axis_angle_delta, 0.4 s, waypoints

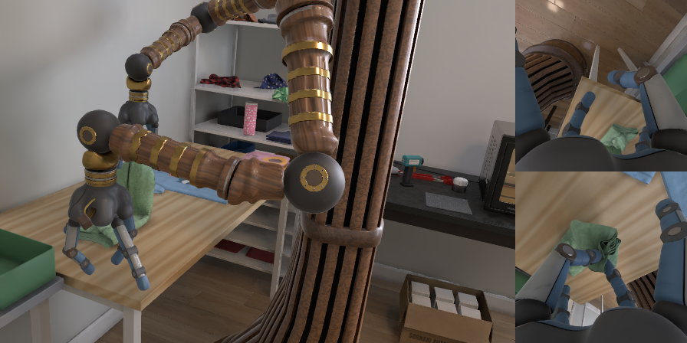R 531 -161 979, 0 0 -100, -99 17 0, 1, tips 0 -12 174, 116 0 177, 0 8 172, -116 0 177. L 408 402 919, 0 0 -100, 59 81 -1, 40, tips 0 30 179, 145 0 158, 0 -30 179, -146 0 157. Base. Camera 54 1207 1427, 6 -95 -32, -99 -9 9

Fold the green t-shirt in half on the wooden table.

right position: 0.4 2.7 0.3; rotation: 0.96 -0.13 0.24 0.1; gripper: 0.0; thumb: 0.0 1.2 -0.9; index: 0.0 0.0 0.0; middle: 0.0 -1.9 -1.3; ring: 0.0 0.0 0.0
left position: 0.0 0.0 0.1; rotation: -0.71 0.46 0.53 0.3; gripper: 3.9; thumb: 0.0 0.0 0.0; index: 0.0 0.0 0.0; middle: 0.0 0.0 0.0; ring: 0.0 0.0 0.1
